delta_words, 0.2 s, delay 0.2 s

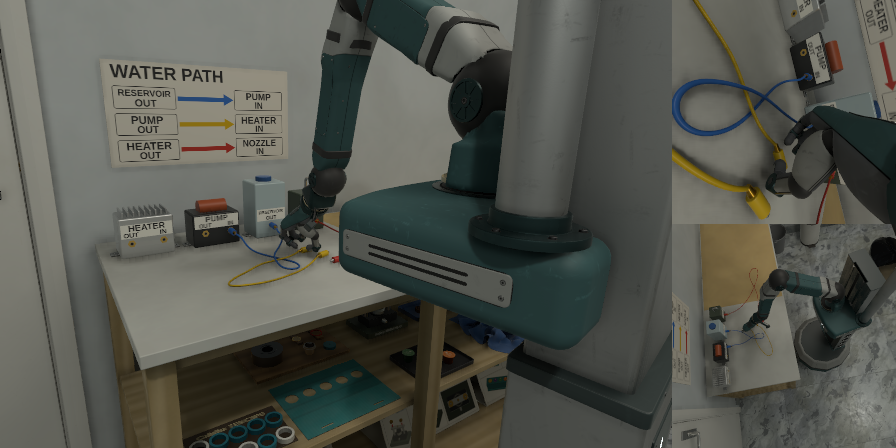R -75 333 1017, 21 92 34, -85 0 53, 16, tips 16 25 105, 17 69 108, 6 43 74. Base. Camera 338, 0 25 97, 100 -2 0

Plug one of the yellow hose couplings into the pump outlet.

R left 1 down 7 away 1 tipaway 0 open 1t500500501i500499500m500500500 B500500500
